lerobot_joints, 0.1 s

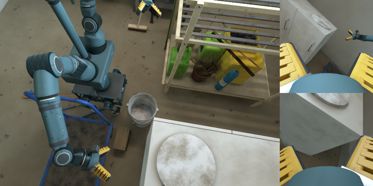R joints 26 10 -45 94 68 55 31, 405 -657 1180, 83 -4 -55, 34 -75 57, 87. L joints 1 -4 0 123 76 58 88, 462 91 1307, 39 -91 -13, -81 -41 43, 87. Torso joints 118. Camera 533 -601 1922, -7 37 -93, 98 17 0
{"right_j1.pos": 25.6, "right_j2.pos": 10.3, "right_j3.pos": -44.8, "right_j4.pos": 94.0, "right_j5.pos": 68.4, "right_j6.pos": 55.3, "right_j7.pos": 31.4, "right_grip.pos": 100, "left_j1.pos": 1.4, "left_j2.pos": -3.8, "left_j3.pos": -0.2, "left_j4.pos": 122.6, "left_j5.pos": 76.0, "left_j6.pos": 57.9, "left_j7.pos": 87.9, "left_grip.pos": 100, "t1.pos": 117.6}

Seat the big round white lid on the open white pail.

{"right_j1.pos": 19.2, "right_j2.pos": 17.5, "right_j3.pos": -49.8, "right_j4.pos": 88.1, "right_j5.pos": 66.0, "right_j6.pos": 55.6, "right_j7.pos": 25.9, "right_grip.pos": 100, "left_j1.pos": 1.4, "left_j2.pos": -3.9, "left_j3.pos": -0.2, "left_j4.pos": 122.7, "left_j5.pos": 76.0, "left_j6.pos": 58.0, "left_j7.pos": 87.9, "left_grip.pos": 100, "t1.pos": 117.6}
